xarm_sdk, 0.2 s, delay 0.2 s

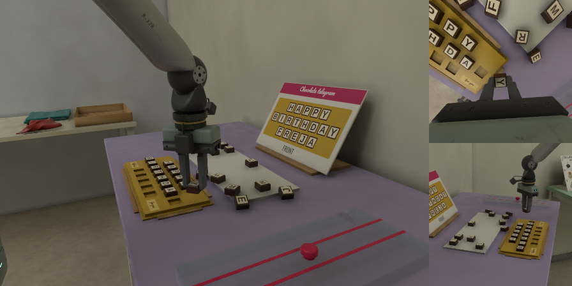R 502 155 67, 0 -1 -100, 73 -68 1, 27. Camera 325 -421 322, 35 90 -27, 93 -38 -4
arm.set_servo_cartesian([501.6, 155.1, 67.4, 179.7, 0.1, 47.0])
arm.set_gripper_position(207)

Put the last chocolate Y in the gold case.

arm.set_servo_cartesian([472.5, 189.9, 58.5, 180.0, 0.4, 82.7])
arm.set_gripper_position(178)
